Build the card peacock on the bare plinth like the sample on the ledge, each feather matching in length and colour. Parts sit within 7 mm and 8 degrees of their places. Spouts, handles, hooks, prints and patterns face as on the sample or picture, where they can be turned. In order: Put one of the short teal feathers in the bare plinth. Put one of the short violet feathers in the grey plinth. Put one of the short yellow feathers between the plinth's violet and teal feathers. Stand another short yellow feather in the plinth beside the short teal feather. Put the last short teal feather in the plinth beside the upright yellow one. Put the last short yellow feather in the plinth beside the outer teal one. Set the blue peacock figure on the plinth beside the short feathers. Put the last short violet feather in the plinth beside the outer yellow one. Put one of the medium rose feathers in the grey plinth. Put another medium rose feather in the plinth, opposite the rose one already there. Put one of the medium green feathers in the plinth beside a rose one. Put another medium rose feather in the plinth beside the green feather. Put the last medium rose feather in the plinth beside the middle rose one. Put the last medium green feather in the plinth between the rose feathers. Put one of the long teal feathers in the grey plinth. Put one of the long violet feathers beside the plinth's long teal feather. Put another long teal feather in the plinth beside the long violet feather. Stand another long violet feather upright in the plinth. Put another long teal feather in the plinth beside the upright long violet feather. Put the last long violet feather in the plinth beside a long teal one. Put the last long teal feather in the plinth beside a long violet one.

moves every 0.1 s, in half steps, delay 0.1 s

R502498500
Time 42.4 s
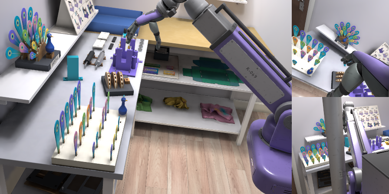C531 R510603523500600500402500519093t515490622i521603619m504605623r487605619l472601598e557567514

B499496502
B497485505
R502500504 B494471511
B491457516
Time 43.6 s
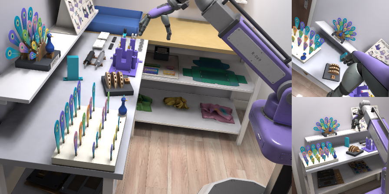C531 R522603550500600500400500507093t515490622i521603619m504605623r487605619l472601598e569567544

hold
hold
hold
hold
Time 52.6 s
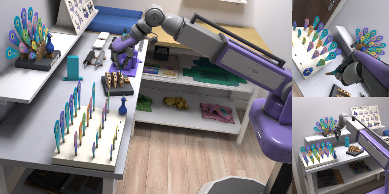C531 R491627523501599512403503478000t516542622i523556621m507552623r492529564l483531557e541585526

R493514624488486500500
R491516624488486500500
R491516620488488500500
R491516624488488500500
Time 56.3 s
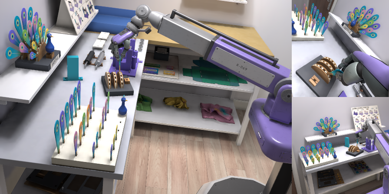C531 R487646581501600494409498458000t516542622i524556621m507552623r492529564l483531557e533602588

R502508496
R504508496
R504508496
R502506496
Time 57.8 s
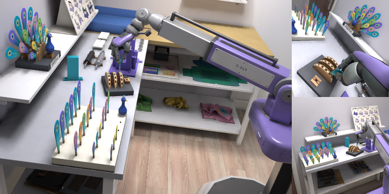C531 R487649580501600493409498458000t516541623i525557622m507553623r492529564l483531557e533604587

R500500504t500499499i501503500r499500500
Ri501504501m500501500r500500499
R502500502t500497500i500503500m500504500r500500499
R502496502t499492500i500507500m500508499r500500503l500500502
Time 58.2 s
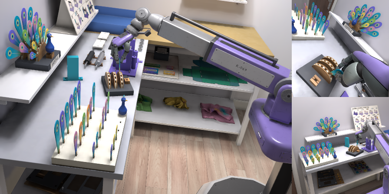C531 R487649580501600493409498458003t516540622i525560622m507554623r492529564l483531557e533604588

R502478502i499507500m500508499l500500508
R502458500t500495500i499507501r500502509l500499508
R502448488m499502500r500501506l500500506
R503446468502502500500
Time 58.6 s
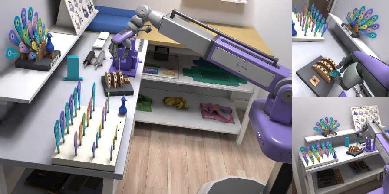C531 R487644581501600493409498458018t515532622i524567623m507563622r492529571l482530563e533601588

R504460432510504502500i500499500r499501503l500501502
R505474402516506502500i500498500l500501502
R507490382524506503500i500497500r500501503l500501502
R507498378530508503500r500501503l500501502
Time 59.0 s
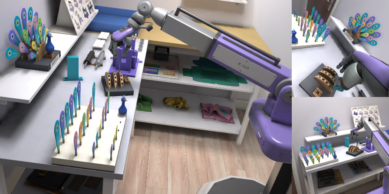C531 R487637566500600501408500461018t515532622i524567623m506563623r491530575l482531566e534594574

R507504376534508505500i500497500l500501502
R505506378534510505500i500497500l500501504
R505506376534510505500
R505506376534510505500
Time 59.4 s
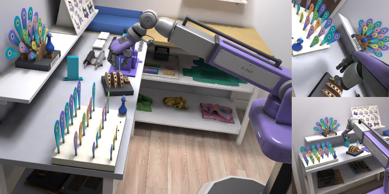C531 R488638542498597524405506468016t515532622i524563623m506563623r491531578l482532569e538594542

R505506376534510505500
R505506380534510505500
R505508378536510505500
R505508378536510503500
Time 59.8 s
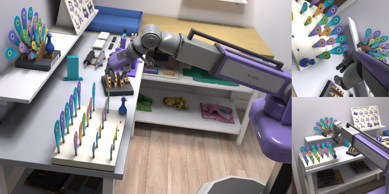C531 R489640517498588547403510477016t515532622i524563623m506563623r491531578l482532570e540597510

R505508378534510503500
R505508380534508503500
R505508380534508505500
R505508380534510505500
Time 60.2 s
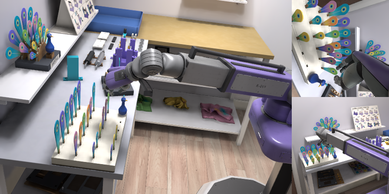C531 R490641490500572570402512487016t515532622i524563623m506563623r491531578l482532570e540604471

R505508380534510505500
R505510382536510503500
R505510382536510503500
R503510382534510503500
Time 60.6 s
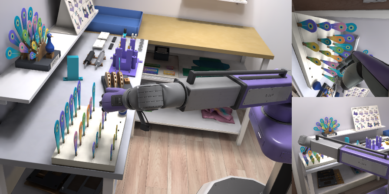C531 R491643468503555584401511496016t515532622i524563623m506563623r491531578l482532570e538610447

R503512384528508503500
R505514390522506503500
R504520410514504502500
R504522434508502500500
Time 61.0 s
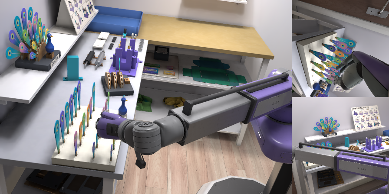C531 R491645443507537593400509504016t515532622i524563623m506563623r491531578l482532570e535622414

R503520464
R502516482
R502508496
hold
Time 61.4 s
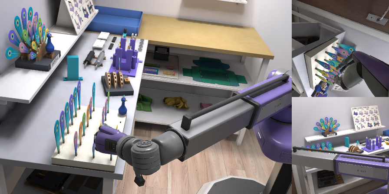C531 R492649438507536593400509504016t515532622i524563623m506563623r491531578l482532570e534625409

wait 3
R500498504
R500498506
hold
hold
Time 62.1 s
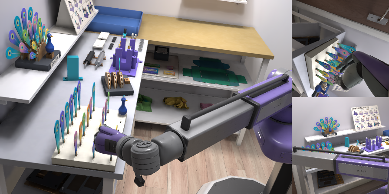C531 R491649438507536593401509504016t515532622i524563623m506563623r491531578l482532570e534625409

hold
R502512500502500500500
R502530500t500502500i500497500m500499501
R502546500502500500500t500505500i500494499m500496500
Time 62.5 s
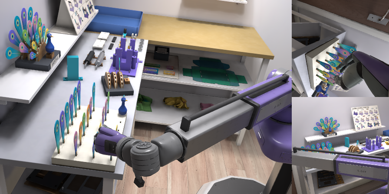C531 R491652438507535593401509504015t515532622i524562623m506563623r491531578l482532570e534628409

R502552500502500502500m500495500
R502544500t500505500i500495499m500494500
R502528502500500500500t500505500i500495499m500495500
R502512502t499505500i500495499m500495500
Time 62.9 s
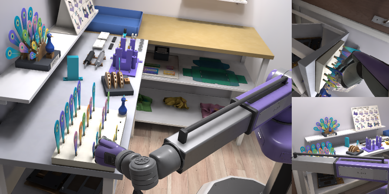C531 R492661438507534594400508504004t516537622i524556621m506557623r491531578l482532570e534636408

Rt499505500m500495500
Rt500503498m500499499
Rt502509496i498496499m500497498r500499497l501500499
Rt503514493i498494498m500495496r500499496l501499496
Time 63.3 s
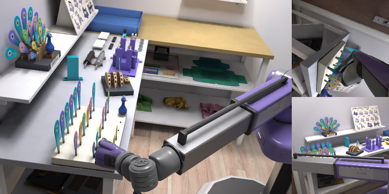C531 R492662438507534594400509504000t515539622i524553621m506554623r491531578l482532570e534637408

Rt503515493i498493497m499493496l502499496
Rr500499496l502499496
Rm499493497r500499496l502500496
Rt502514494r500499496l501499496
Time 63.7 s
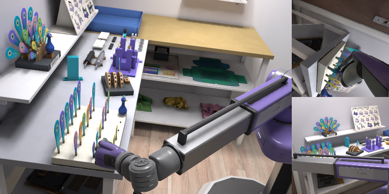C531 R492662438507534594400509504000t515541621i524553620m506554622r492530574l483531565e534637408

Rr500499496l501499496
R502496502r500499496l500499496
R502484502
R502468502r500499496l500500498
R502452502r500499496l500501498
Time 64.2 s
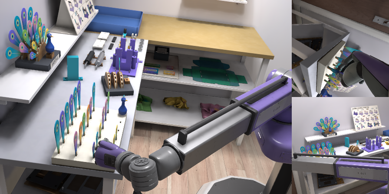C531 R492660438507534594400509504000t515541621i524553620m506553622r492529569l483530559e534635408

R502436504
R502418512498500500500r500500497
R501402524494500500500
R503396544490498500500
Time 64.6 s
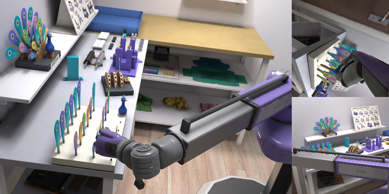C531 R492649439507535593400509504000t515541621i524553620m506553622r492528566l483531557e535626409

R502404566486496500500t503514494i498493498r500501497
R502422588482496500500
R501440604478496499500
R503462614476496499500
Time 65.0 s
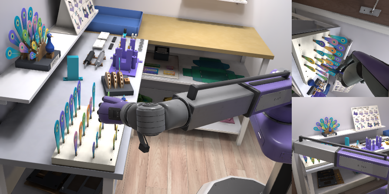C531 R492631451505544590400510501000t515541621i524553621m506553622r492529564l483531557e536606423

R503478618476496499500
R503492620476496499500
R501500620476496499500
R501504620476494499500
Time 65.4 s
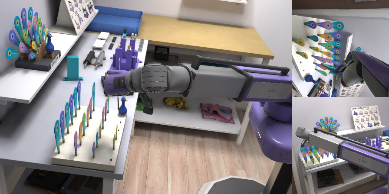C531 R492626477503560580401510496000t515541621i524552620m506553622r492529564l483531557e539595456

R499508624476494499500
R497508620476496501500
R493508622476496501500
R491508622476496499500
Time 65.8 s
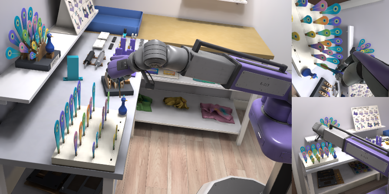C531 R491629501501573568401509491000t515541621i524552620m506553622r492529564l483531557e541593483

R489508622476494499500
R487508622476494499500
R485508620476496499500
R481508622476496499500
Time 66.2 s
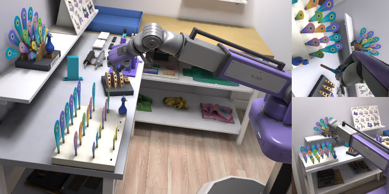C531 R488631525499584555401508485000t515541621i524552620m506553622r492529564l483531557e539592510

R479510621476496499500
R477510619476494501500
R475510617476496501500
R473508619476496499500
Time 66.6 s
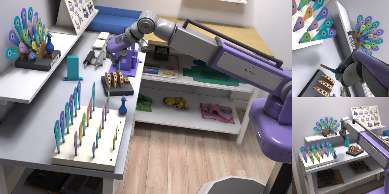C531 R484634545498591542402506482000t515541621i524552620m506553622r492529564l483531557e536592531

R473510617476496499500
R475514617476494499500
R477520617476496499500
R481528616478496499500
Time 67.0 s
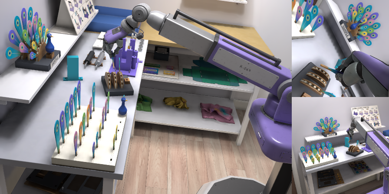C531 R479636569498597525403503477000t515541621i524552620m506553622r492529564l483531557e529592559

R489538612480496499500
R501552600482496500500
R516564584486498502500
R526570559492498502500
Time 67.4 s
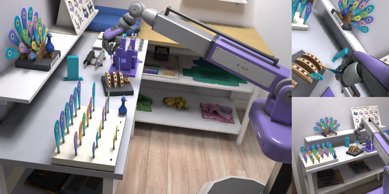C531 R476646593498600509403500474000t515541621i524552620m506553622r492529564l483531557e526602590

R531562533496500500500
R528546513
R520530503
R512514500
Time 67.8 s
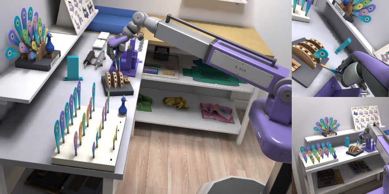C531 R481657599498600506404499474000t515541621i524552620m506553622r492529564l483531557e530610595

hold
R502500500
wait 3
R502498498
R502498496
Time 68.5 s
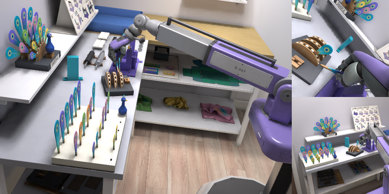C531 R482660599498600506403499474000t515541621i524552620m506553622r492529564l483531557e531612595

hold
hold
hold
R502500498
R500502494500504500500
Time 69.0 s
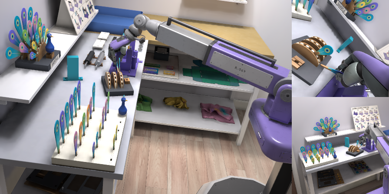C531 R482660599498600506403499474000t515541621i524552620m506553622r492529564l483531557e531612594

R498502490
R500502490500504500500
R502502490
R504504490
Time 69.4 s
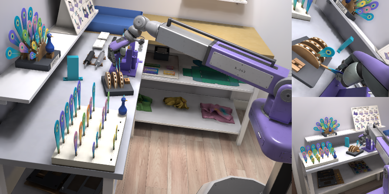C531 R482661597498600506403499476000t515541621i524552620m506553622r492529564l483531557e531613592

R504502490
R504502490
R504502490502502500500
R504502490
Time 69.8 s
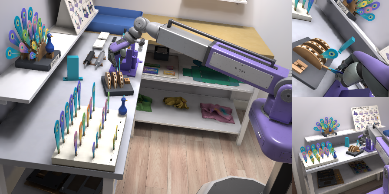C531 R483662595498600506403500477000t515541621i524552620m506554622r492529564l483531557e532614590

R504502490
R504502490
R504502490500502498500
R504502490
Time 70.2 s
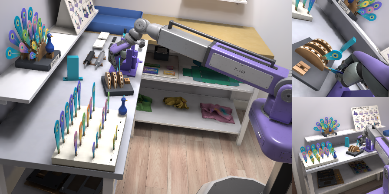C531 R483662593498600507403500477000t515541621i524552620m506554622r492529564l483531557e533615588

R504502492
R504500494502500500500
R502498500500500500500
hold
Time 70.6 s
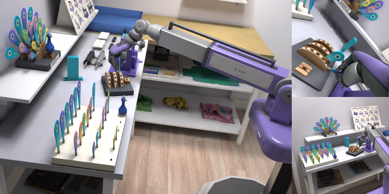C531 R484663592499600508402501478000t515541621i524552620m506553622r492529564l483531557e533615587

hold
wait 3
Rt502510496i499495498m500495498
R502500500t501503499i500498499m500498499r500500499
R502502502t500499500i500501500m500501500r500500499l499500500
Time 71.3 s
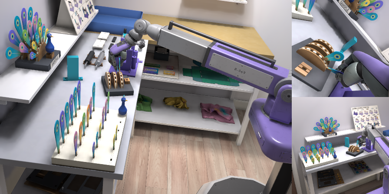C531 R484663592499600507402501478000t515540621i524552620m506554622r492529564l483531557e533615587

Rr499500500l499500500
Rm500501500r499500500l501500500
R500500500t500500499i500501501m500501500r500500501l501500500
R500502502t500497500i500503501m500503500r501500500
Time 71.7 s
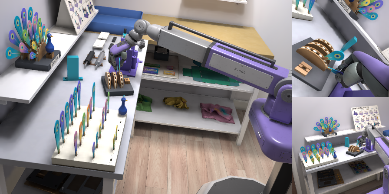C531 R484663592499600507402501478001t515539622i524553621m506555623r492529564l482531556e533615587

R500498502t500493500i500509502m500507500r500500503l500500502
R502480500i500509502r500501506l500500508
R502458498t500496500i500506501l500500510
R502434496t500499500l500500505
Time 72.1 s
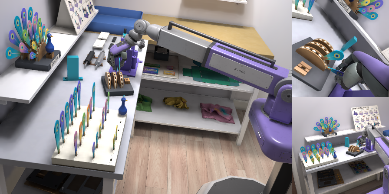C531 R483661592499600507402501478014t515533622i524562623m506561623r492529569l482531561e533612587

R504420490502500500500r499501503l500500505
R507408472504502500500r499501503l500500504
R509408448504502500500
R514424422506504500500r500501503l501501502
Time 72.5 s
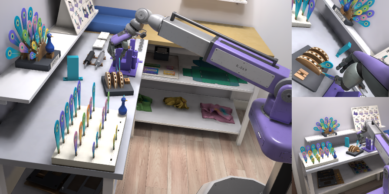C531 R484647590499600508402501479015t515532622i524563623m506562623r492530573l482531566e533601584

R517444402508504500500r500501503l501501502
R519466388510506500500
R519482386510506500500r500500502l500501502
R519494382510504500500
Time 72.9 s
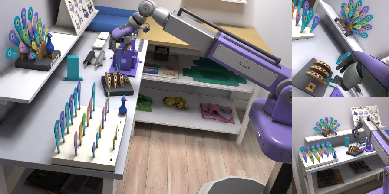C531 R487635572499599514402502482015t515532622i524563623m506562623r492532577l482531569e536592566

R517500382508504500500
R513504382508504500500l500501501
R509504384508506500500
R507504382510506500500
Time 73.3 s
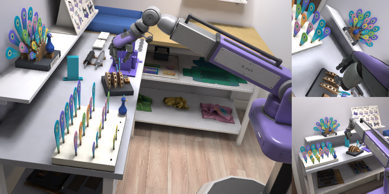C531 R490635548500598520401503485015t515532622i524563623m506562623r492531578l482532570e541592542

R503504384508504500500
R499506382508504500500
R495504384508506500500
R491504382510506500500
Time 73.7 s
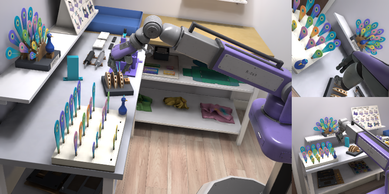C531 R490636524500596527401503489015t515532622i524563623m506562623r492531579l482533570e541593518

R487504382510504500500
R483506385508504500500
R479506383508504500500
R479510385508506500500
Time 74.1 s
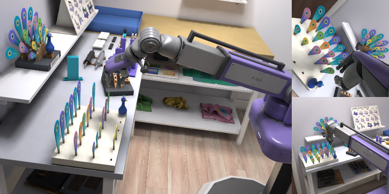C531 R487637500501594534400504493015t515532622i524563623m506562623r492531579l482533570e538595494

R479514389508506500500
R479526393506504502500
R481538401506502500500
R486544428504502500500
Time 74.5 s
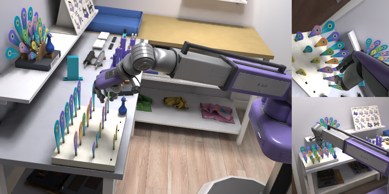C531 R482642475503592540400504498015t515532622i524563623m506562623r492531579l482533570e530600466

R493544456
R498536482
R500524494
R500510500
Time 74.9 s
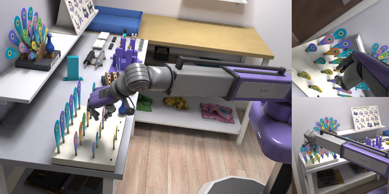C531 R480650466503591541400504499015t515532622i524563623m506562623r492531579l482533570e529606460

hold
hold
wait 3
R502498504
hold
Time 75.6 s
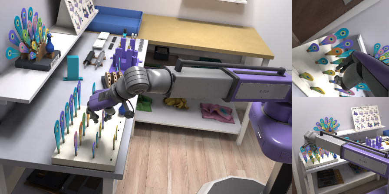C531 R480652466503591541400504499015t515532622i524563623m506562623r492531579l482533570e529607460

hold
R502496502
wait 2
R502510502
R500522502t500501500m500499500
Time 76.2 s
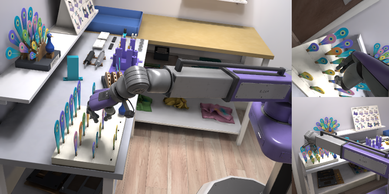C531 R480652466503591541400504499015t515532622i524563623m506562623r492531579l482533570e529607460

R500534502498500498500t500505500i500497499m500496500
R500538502
R502530502i500498500m500495500
R502518502t500504500m500495500
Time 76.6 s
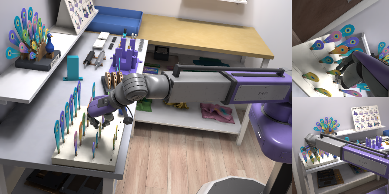C531 R480659466504591540400505499008t515536622i524560622m506559623r492531579l482533570e528612460

R502508502m500495500
Rt500504500i500498499m500495500
Rt500504500i500495499
Rt500499500i500498500m501500500
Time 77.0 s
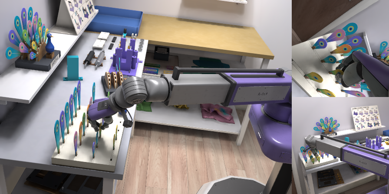C531 R480661466504591540400505499002t515539622i524559622m506553623r492531579l482533570e528615461

Ri500501501
Ri499500500
Ri500496499
Rm499500500
